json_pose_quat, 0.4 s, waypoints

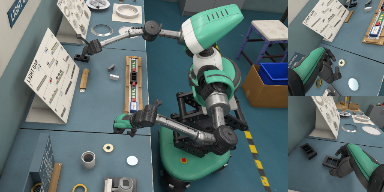R 791 -211 817, 52 -10 -85, -17 -98 1, 35, tips 15 12 124, 15 81 126, 6 44 74, -10 40 66, -21 39 60. L 523 443 921, -1 0 -100, -83 56 1, 11, tips 17 -29 106, 18 -65 108, 7 -44 74, -10 -40 66, -21 -39 59. Base. Camera 569 1169 1852, -10 -71 -69, -99 2 12
{"right": {"position": [0.791, -0.211, 0.817], "rotation": [0.027, 0.959, -0.083, 0.271], "gripper": 0.035, "thumb": [0.015, 0.012, 0.124], "index": [0.015, 0.081, 0.126], "middle": [0.006, 0.044, 0.074], "ring": [-0.010, 0.040, 0.066], "little": [-0.021, 0.039, 0.060]}, "left": {"position": [0.523, 0.443, 0.921], "rotation": [0.002, 0.470, -0.883, -0.003], "gripper": 0.011, "thumb": [0.017, -0.029, 0.106], "index": [0.018, -0.065, 0.108], "middle": [0.007, -0.044, 0.074], "ring": [-0.010, -0.040, 0.066], "little": [-0.021, -0.039, 0.059]}, "base": [0.000, 0.000, 0.000]}

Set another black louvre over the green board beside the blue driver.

{"right": {"position": [0.793, -0.210, 0.800], "rotation": [0.023, 0.959, -0.084, 0.271], "gripper": 0.024, "thumb": [0.015, 0.020, 0.124], "index": [0.015, 0.072, 0.126], "middle": [0.007, 0.044, 0.074]}, "left": {"position": [0.523, 0.443, 0.920], "gripper": 0.010, "index": [0.017, -0.065, 0.107], "little": [-0.021, -0.039, 0.060]}}
